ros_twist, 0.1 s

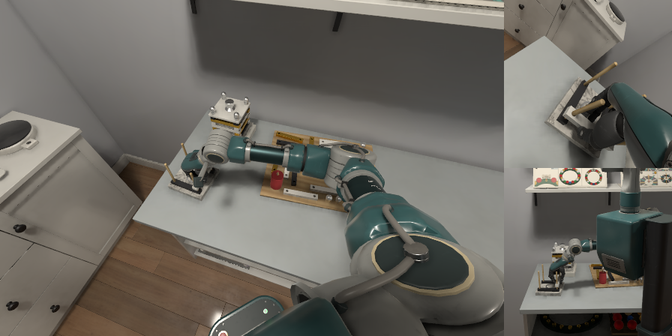R 557 -49 68, 4 -7 -100, 70 71 -2, 14, tips 15 31 125, 21 60 127, 4 60 125, -10 40 66, -21 39 60. Base. Head -26 54. Camera 120 -35 673, 53 -26 -81, -44 -90 0

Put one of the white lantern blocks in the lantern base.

twist: {linear: {x: -0.007, y: 0.004, z: -0.046}, angular: {x: 0.00, y: 0.00, z: 0.00}}
gripper: {position: 0.000}
thumb: {thumb_x: 0.000, thumb_y: 0.022, thumb_z: -0.003}
index: {index_x: 0.000, index_y: 0.000, index_z: 0.000}
middle: {middle_x: -0.001, middle_y: -0.011, middle_z: -0.003}
ring: {ring_x: 0.000, ring_y: 0.000, ring_z: 0.000}
little: {little_x: 0.000, little_y: 0.000, little_z: 0.000}
cmd_vel: {linear: {x: 0.000, y: 0.000}, angular: {z: 0.00}}
head: {pan: 0.00, tilt: 0.00}
